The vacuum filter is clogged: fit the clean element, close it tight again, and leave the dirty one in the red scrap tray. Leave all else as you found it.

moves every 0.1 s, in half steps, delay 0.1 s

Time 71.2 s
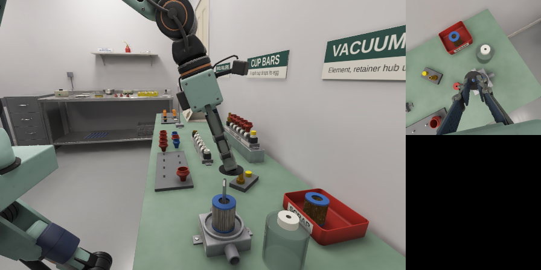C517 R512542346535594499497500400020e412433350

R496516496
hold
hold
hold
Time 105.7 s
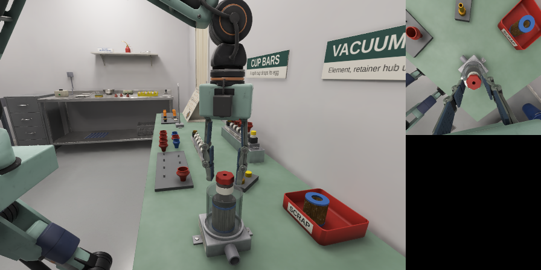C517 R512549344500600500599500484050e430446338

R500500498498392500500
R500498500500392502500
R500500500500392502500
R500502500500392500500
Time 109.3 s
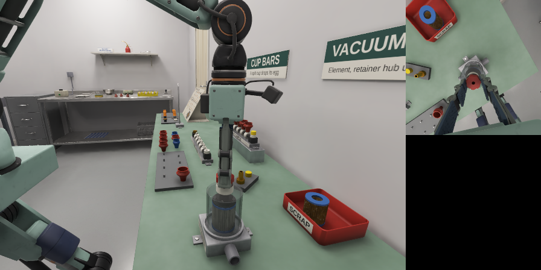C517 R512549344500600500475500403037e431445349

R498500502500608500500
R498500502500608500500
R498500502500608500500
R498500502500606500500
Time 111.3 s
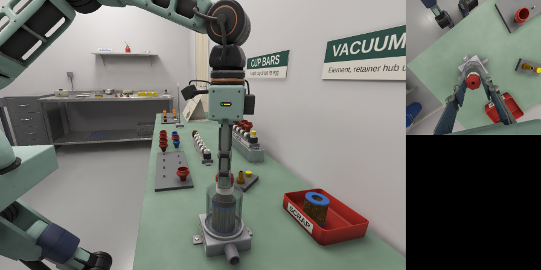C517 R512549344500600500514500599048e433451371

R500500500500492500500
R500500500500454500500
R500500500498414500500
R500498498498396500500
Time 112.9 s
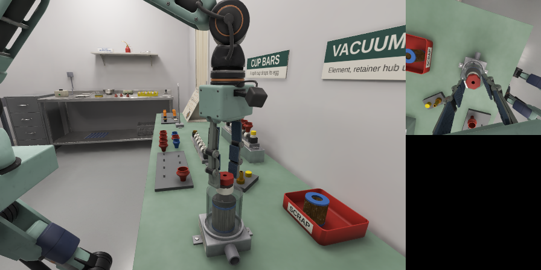C517 R512549344500600500434500425050e431445352

R500500500498392502500
R500502500500394500500
R500500500500394500500
R500500500500392500500
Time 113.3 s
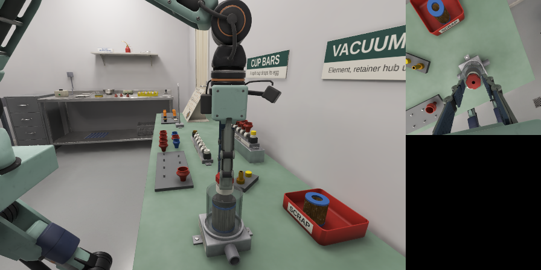C517 R512549344500600500509500400050e431445347

R500500500500392500500
R500500500500392500500
R500500500500392500500
R500502500498392500500
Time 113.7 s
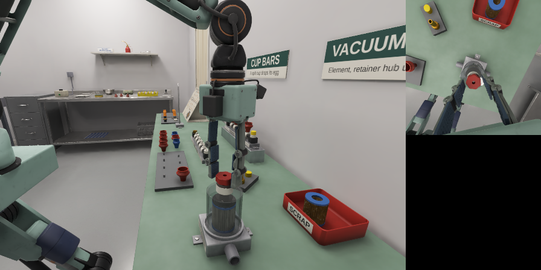C517 R512549344500600500579500438050e431445342

R500502500498392500500
R500500502500392502500
R500500500500394502500
R500500500500392500500
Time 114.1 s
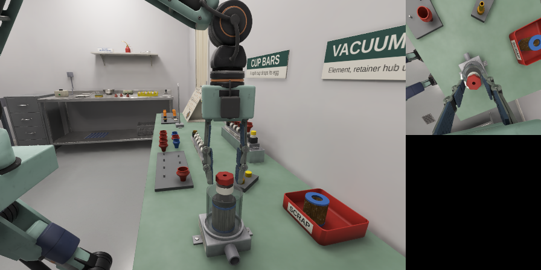C517 R512549344500600500599500515050e431446336

R498500500500392500500
R500500500500394500500
R500500500500392500500
R500500500500394500500
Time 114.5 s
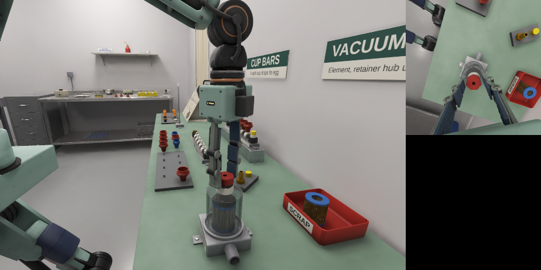C517 R512549344500600500557500582050e431448330

R500500500500402500500
R500502500500438500500
hold
R500500500500496500500
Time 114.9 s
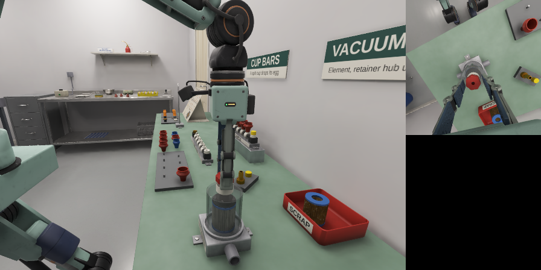C517 R512549344500600500494500600050e431449325

R500500500500500500475
hold
hold
R500498502
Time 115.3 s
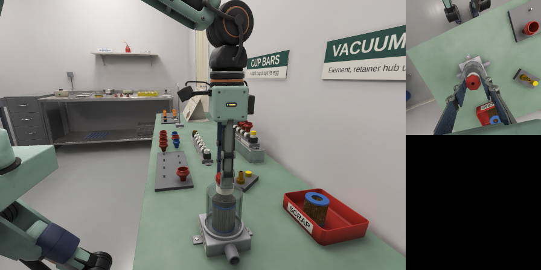C517 R512549344500600500493500600038e431449325

hold
hold
R500498502500508500500
R500498502500544500500
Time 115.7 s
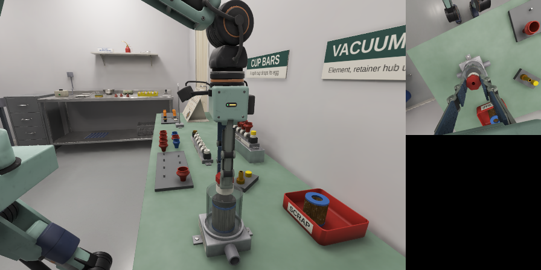C517 R512549344500600500493500600037e431449325

R500498502500584500500
R500498502500604500500
R500498500500608500500
R500498500500608500500
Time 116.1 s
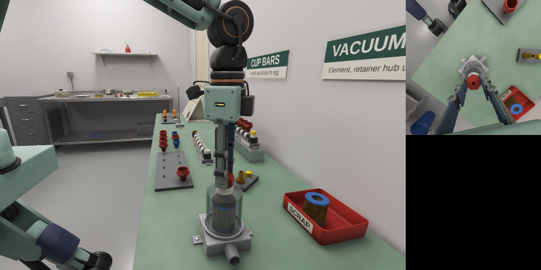C517 R512549344500600500543500590037e431448329

R500498500500606498500
R500498500500606498500
R500498500500608498500
R498498500500606498500
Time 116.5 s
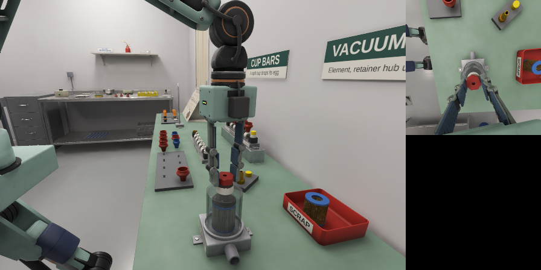C517 R512549344500600500595501531037e431447335

R498498498500608498500
R498498498500608498500
R498498498500606498500
R498498500500608498500
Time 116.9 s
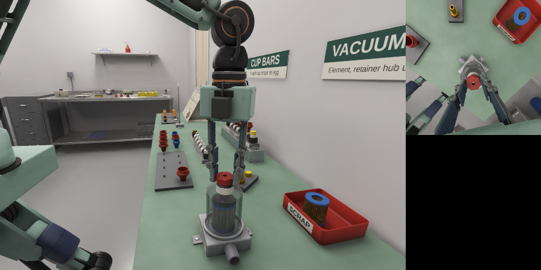C517 R512550344499600500588501453037e431446341

R496498500498606498500
R496498500498606500500
R496498500500606500500
R496498500500606500500
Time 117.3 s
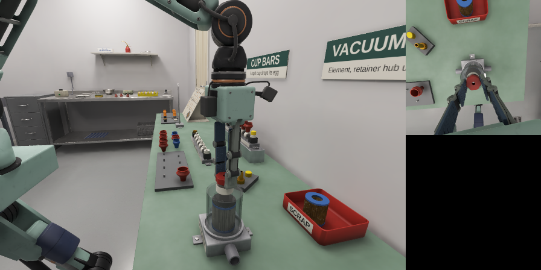C517 R512550344500600500528500404037e431445346

R496498500500606500500
R496498500500608500500
R496498502500606500500
R496498502500606500500
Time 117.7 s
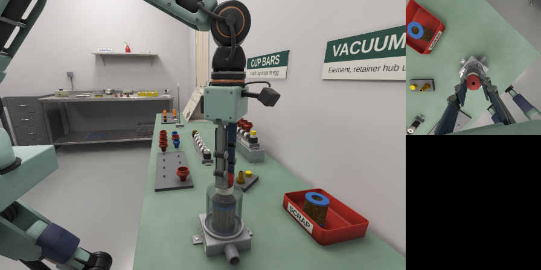C517 R512550344500600500450500413037e431446351

R496498502502608500500
R496498502502608500500
R498498502502608500500
R498498502500606500500
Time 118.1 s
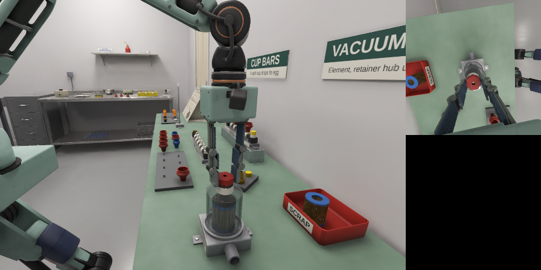C517 R512550343500600500403500476037e432447357

R498498502500604500500
R498498502500596498500
R498498502500584498500
R500498502500574500500
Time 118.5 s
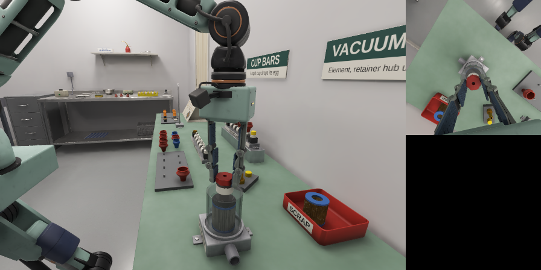C517 R512550343500600500413500550037e432448362

R500498502500566500500
R500498502500556498500
R500498502500548498500
R500498502500540500500
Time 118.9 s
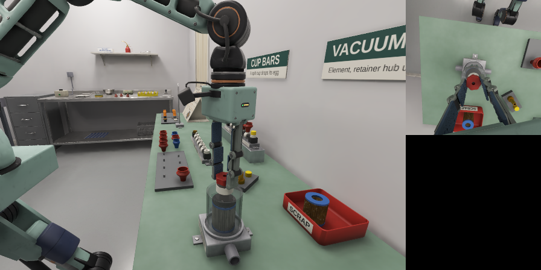C517 R512550343500600500447500585037e433449366

R500498502500530500500
R500498502500518500500
hold
hold
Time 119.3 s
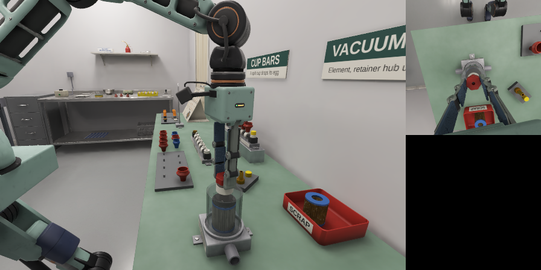C517 R512550344500600500465500594037e433450367

R500498502500504500523
hold
hold
hold
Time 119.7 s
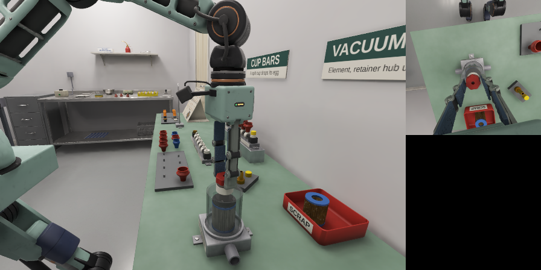C517 R512549344500600500466500594049e433449367

R500496498500502500510
R500476500
R498450500500500498500
R486430500500500488500
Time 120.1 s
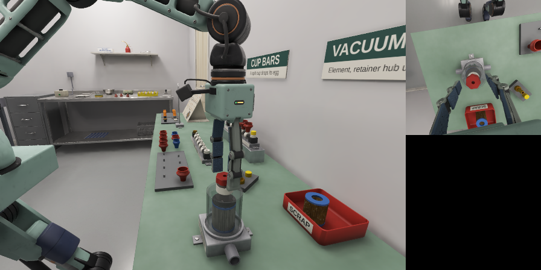C517 R512548344500600500467500595070e432449367

R474422499499500476500
R460428499499500468500
R454442499499500468500
R454462501499500472500
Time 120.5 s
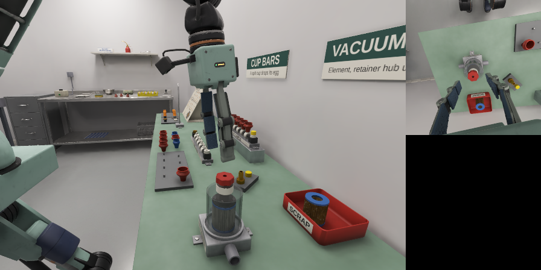C517 R507532344516599500468506594070e415436365

R462476501499500476500
R476490501500500486500
hold
R502502502
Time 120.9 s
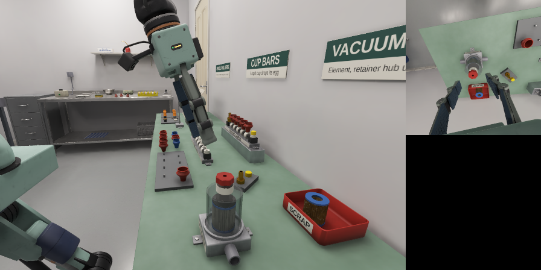C517 R499526344533594499469512594070e395427359

hold
R500498500
hold
hold
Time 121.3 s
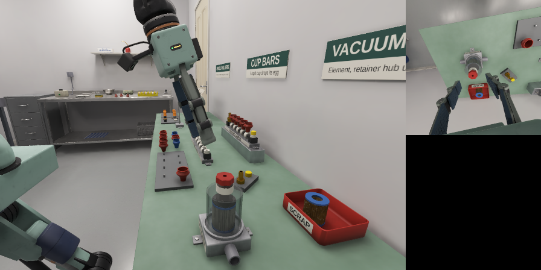C517 R499526344533594499469512594070e395427359

hold
hold
hold
hold
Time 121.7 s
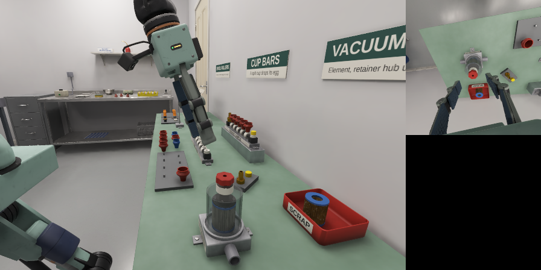C517 R499526344533594499469512594070e395427359

hold
hold
hold
hold
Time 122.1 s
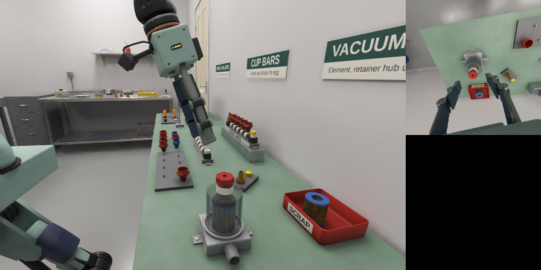C517 R499526344533594499469512594070e395427359

done
